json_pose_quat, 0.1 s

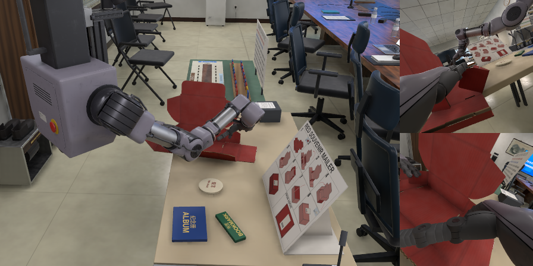R 646 -115 851, -17 14 -97, 67 74 -1, 96, tips 98 -21 81, 25 100 125, 5 153 101, -20 144 97, -44 122 85. L 459 149 803, 5 -57 -82, -56 66 -50, 30, tips 56 -104 75, 30 -143 97, 5 -153 102, -20 -145 98, -44 -121 86. Base. Camera -440 -1056 1664, 60 64 -47, 73 -68 1
{"right": {"position": [0.646, -0.115, 0.851], "rotation": [0.107, -0.358, -0.927, -0.036], "gripper": 0.096, "thumb": [0.098, -0.021, 0.081], "index": [0.025, 0.100, 0.125], "middle": [0.005, 0.153, 0.101], "ring": [-0.020, 0.144, 0.097], "little": [-0.044, 0.122, 0.085]}, "left": {"position": [0.459, 0.149, 0.803], "rotation": [0.066, 0.288, -0.909, 0.295], "gripper": 0.030, "thumb": [0.056, -0.104, 0.075], "index": [0.030, -0.143, 0.097], "middle": [0.005, -0.153, 0.102], "ring": [-0.020, -0.145, 0.098], "little": [-0.044, -0.121, 0.086]}, "base": [0.000, 0.000, 0.000]}

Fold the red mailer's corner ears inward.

{"right": {"thumb": [0.097, -0.023, 0.080], "index": [0.026, 0.100, 0.125], "middle": [0.005, 0.153, 0.102], "little": [-0.045, 0.122, 0.085]}, "left": {"position": [0.459, 0.149, 0.800], "rotation": [0.077, 0.291, -0.907, 0.294], "index": [0.030, -0.143, 0.096], "middle": [0.005, -0.153, 0.103], "little": [-0.044, -0.120, 0.088]}}
